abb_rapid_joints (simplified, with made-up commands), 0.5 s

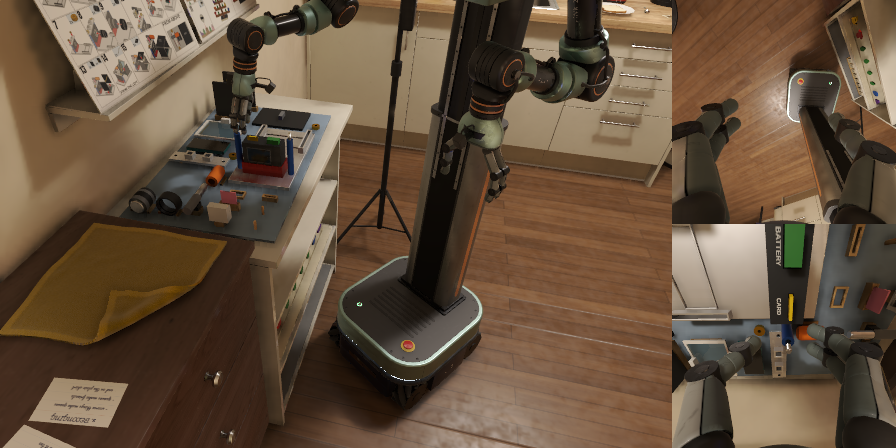R joints -11 29 103 24 -86 -35, 387 -386 167, 10 -7 -99, 75 66 3, 51, tips 0 -35 146, 12 33 147, -12 34 147. L joints -28 8 139 7 -110 96, 251 253 254, 0 0 -100, 0 -100 0, 100, tips 0 60 146, 12 -58 147, -12 -58 147. Torso joints 932. Base. Camera 992 671 789, -52 -57 -63, -75 66 2
T_ROB_R: MoveAbsJ [-10.6,28.9,103.3,23.9,-85.7,-34.6], v10, fine, tool0;
T_ROB_R: g_MoveTo 51.0;
T_ROB_R: Set_thumb [0.0,-34.6,145.6];
T_ROB_R: Set_index [11.5,33.3,147.2];
T_ROB_R: Set_middle [-11.5,33.6,146.7];
T_ROB_L: MoveAbsJ [-28.1,7.9,138.7,7.4,-110.3,96.3], v10, fine, tool0;
T_ROB_L: g_MoveTo 100.2;
T_ROB_L: Set_thumb [0.0,59.5,145.7];
T_ROB_L: Set_index [11.5,-57.8,146.8];
T_ROB_L: Set_middle [-11.5,-57.8,146.8];
Set_torso [932.3];
Set_base [0.0,0.0,0.0];

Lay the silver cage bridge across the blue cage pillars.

T_ROB_R: MoveAbsJ [0.6,26.5,79.3,19.3,-74.2,-41.1], v300, fine, tool0;
T_ROB_R: g_MoveTo 51.2;
T_ROB_R: Set_thumb [0.0,-34.7,145.6];
T_ROB_R: Set_index [11.5,33.4,147.1];
T_ROB_R: Set_middle [-11.5,33.7,146.6];
T_ROB_L: MoveAbsJ [-28.1,7.8,138.7,7.3,-110.3,96.3], v10, fine, tool0;
T_ROB_L: g_MoveTo 100.4;
T_ROB_L: Set_thumb [0.0,58.7,145.3];
T_ROB_L: Set_index [11.5,-57.7,147.0];
T_ROB_L: Set_middle [-11.5,-57.7,147.0];
Set_base [0.0,-0.1,0.0];
